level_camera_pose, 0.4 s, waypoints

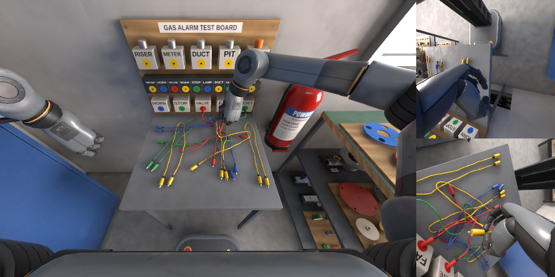R 53 372 435, -48 71 52, 10 63 -77, 0, tips 16 36 107, 24 51 109, 6 45 63, -14 43 56. L -372 336 279, -31 73 62, -63 -64 44, 6, tips 17 -30 107, 25 -62 109, 6 -44 75, -13 -40 67. Base. Head 0 50. Camera 1281, 0 76 65, 100 0 0
R513593359452571552510563423000t500500500i500500500m500500500r500500500 L407584320469573562437436544006t500500500i500500500m500500500r500500500 B500500500 E500500

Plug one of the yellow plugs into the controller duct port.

R508589372435557549533580450000t503511495i499489493 Lt501501500m500500499r500500499
